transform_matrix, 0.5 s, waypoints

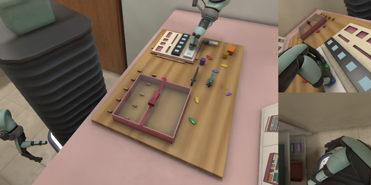R 135 -235 552, 67 57 -47, -5 -60 -80, 81, tips 13 -10 103, 18 89 104, 3 90 105. L 380 440 837, -19 -5 -98, -28 96 1, 4, tips 15 -27 90, 15 -50 91, 6 -37 53. Base. Camera 661 -176 1255, -47 48 -74, 74 68 -2
right matrix: 0.739 -0.051 0.672 0.135 -0.561 -0.599 0.572 -0.235 0.373 -0.799 -0.471 0.552; gripper: 0.081; thumb: 0.013 -0.010 0.103; index: 0.018 0.089 0.104; middle: 0.003 0.090 0.105
left matrix: -0.940 -0.284 -0.187 0.380 -0.280 0.959 -0.048 0.440 0.193 0.007 -0.981 0.837; gripper: 0.004; thumb: 0.015 -0.027 0.090; index: 0.015 -0.050 0.091; middle: 0.006 -0.037 0.053
base: 0.000 0.000 0.000

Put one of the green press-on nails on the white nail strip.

right matrix: 0.739 -0.051 0.671 0.135 -0.561 -0.598 0.572 -0.235 0.372 -0.800 -0.471 0.552
left matrix: -0.940 -0.284 -0.187 0.380 -0.280 0.959 -0.049 0.440 0.193 0.006 -0.981 0.837; gripper: 0.013; thumb: 0.015 -0.021 0.091; index: 0.015 -0.054 0.091
